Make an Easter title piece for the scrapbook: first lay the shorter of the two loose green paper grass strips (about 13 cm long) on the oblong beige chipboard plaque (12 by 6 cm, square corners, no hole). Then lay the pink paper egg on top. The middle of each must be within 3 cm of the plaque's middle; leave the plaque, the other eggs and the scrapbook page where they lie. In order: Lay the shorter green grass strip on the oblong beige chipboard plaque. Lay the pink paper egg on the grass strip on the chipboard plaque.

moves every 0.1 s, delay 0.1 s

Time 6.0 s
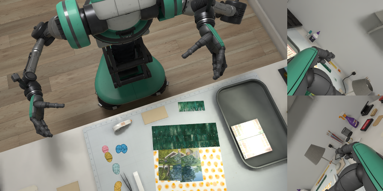C572 R414709293593494463463505407096t515488623i521606624m504606625r487607622l472604602e372742413 L544658325446515417416490553096t515512623i521394624m504394625r487393622l472396602e599706416

hold
Lm500502500
Li498500500m500519499r500511501l500502501
Li496500500m500544485r500542494l502524507
Li495500500m502556462r502564467l506554496
Lm502542456r503552448l507562468
Li498500500m502519468r502525456l504539454
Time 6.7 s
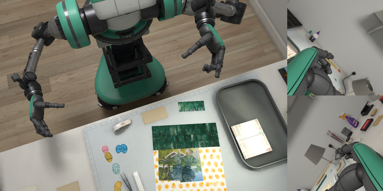C572 R414709293593494463463505407096t515488623i521606624m504606625r487607622l472604602e372742413 L544658325446515417416490553076t515512623i517395624m505447600r488449604l476436606e599706416

Ll502512463
Lm500501494r500500495l500499483
Lm500500495r500499495l501499494
Rm500498500 Ll500500498
Ri498500500m500481499r500489501l500498501
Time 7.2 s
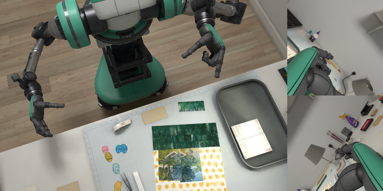C572 R414709293593494463463505407096t515488623i521606624m504606625r487607622l472604602e372742413 L544658325446515417416490553072t515512623i516395624m506457575r490460568l479461560e599706416

Ri496500500m500456485r500458494l502476507
Ri495500500m502444462r502436467l506446496
Rm502458456r503448447l507438468
Ri498500500m502481468r502475456l504461454
Rl502488462
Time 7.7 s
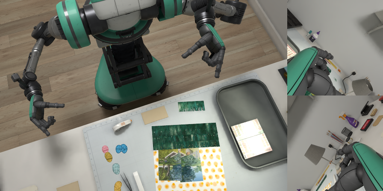C572 R414709293593494463463505407072t515488623i516604624m506545586r490540581l478542588e372742413 L544658325446515417416490553072t515512623i516395624m506457574r490460567l478461560e599706416

Rm500499494
Rm500500495r500501495l501501494
R500497500 L500497501
R500492501l500500499e504500498 L500492502e497499496
R500486501499500500500e507498498 L499486502499500500500e495495495
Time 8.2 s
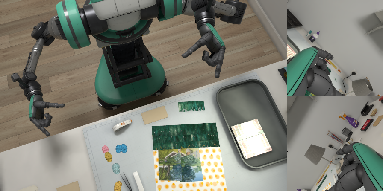C572 R414708293593494463463505407072t515488623i516605624m506543574r490540567l479539560e372742413 L544658326446515417416490553072t515512623i516395624m506457574r490460567l478461560e599706416

R499480502e508492498 L499479502e493489498
R499476502e505486497 L499476502e493484499
R499472501e503482496 L499471502e492481496
R500472500500500500500e501480496 L500472501e492480496
R500473500e500480497 L500474500e493480498
